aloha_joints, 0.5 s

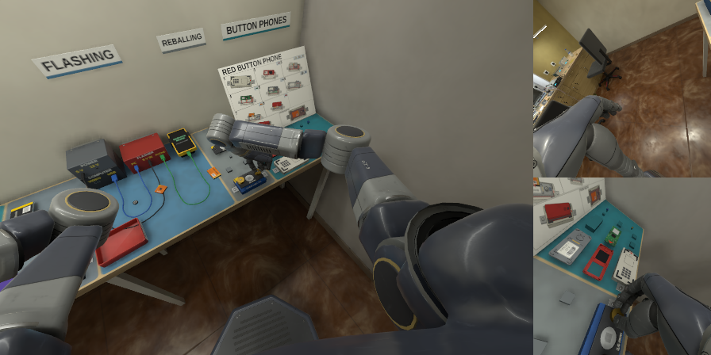R joints 14 75 -87 66 50 -109 132, 558 -146 54, 1 6 -100, 13 -99 -6, 7, tips 12 35 124, 24 57 126, 7 56 124, -10 40 66, -21 39 60. L joints 9 74 48 129 -106 -96 3, 114 465 251, 2 1 -100, 77 -64 1, 96, tips 15 12 123, 21 -106 124, 4 -106 125, -13 -107 122, -28 -104 102. Torso joints 557. Base. Head -19 52. Camera 104 -23 591, 59 -20 -78, -32 -95 0
[0.154, 1.293, 0.842, 2.245, -1.844, -1.671, 0.061, 1.00, 0.015, 0.012, 0.123, 0.021, -0.106, 0.124, 0.004, -0.106, 0.125, -0.013, -0.107, 0.122, -0.028, -0.104, 0.102, 0.241, 1.312, -1.514, 1.154, 0.873, -1.910, 2.300, 0.07, 0.012, 0.035, 0.124, 0.024, 0.057, 0.126, 0.007, 0.056, 0.124, -0.010, 0.040, 0.066, -0.021, 0.039, 0.060, 0.557, 0.000, 0.000, 0.000, -0.329, 0.900]

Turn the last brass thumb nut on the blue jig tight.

[0.155, 1.295, 0.840, 2.242, -1.846, -1.672, 0.061, 1.00, 0.015, 0.012, 0.123, 0.021, -0.106, 0.124, 0.004, -0.106, 0.125, -0.013, -0.107, 0.122, -0.028, -0.104, 0.102, 0.147, 1.274, -1.449, 0.957, 0.958, -1.975, 2.552, 0.09, 0.016, 0.038, 0.124, 0.024, 0.058, 0.126, 0.006, 0.066, 0.131, -0.010, 0.040, 0.066, -0.021, 0.039, 0.060, 0.556, 0.000, 0.000, 0.000, -0.327, 0.901]
